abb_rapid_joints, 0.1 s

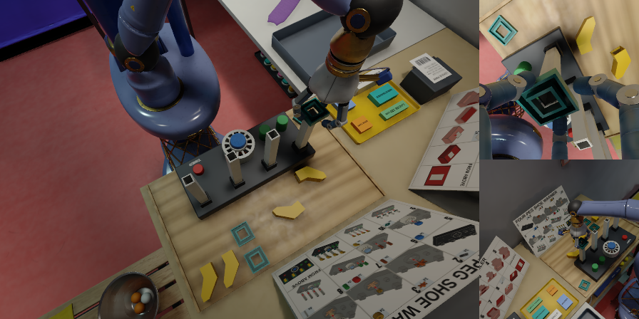R joints -63 32 -40 79 19 77 81, 461 302 257, -1 -2 -100, 54 -84 2, 50, tips 0 -36 147, 22 13 144, -32 20 147. Torso joints 521. Base. Camera 660 16 726, -37 14 -92, 48 88 -6
MoveAbsJ [-63.2,31.9,-39.6,78.9,19.2,77.4,80.9], vmax, fine, tool0;
g_MoveTo 50.2;
Set_thumb [0.0,-36.3,146.5];
Set_index [21.7,12.6,143.7];
Set_middle [-32.4,19.7,146.8];
Set_torso [520.6];
Set_base [0.0,0.0,0.0];

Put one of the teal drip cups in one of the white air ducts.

MoveAbsJ [-63.2,32.1,-39.5,79.6,19.1,76.4,80.7], vmax, fine, tool0;
g_MoveTo 35.0;
Set_thumb [0.0,-27.7,144.4];
Set_index [22.3,13.2,143.7];
Set_middle [-23.1,8.0,143.6];
Set_base [0.1,0.0,0.0];
